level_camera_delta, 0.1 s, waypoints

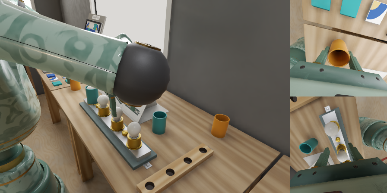R -66 346 539, 0 100 0, -86 0 -51, 60. L -404 444 1002, 0 100 0, 80 0 60, 57. Base. Camera 1298, 1 48 88, 100 -2 0

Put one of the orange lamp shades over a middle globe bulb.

R500500500499499500500 L500500500500501500495 B500500500
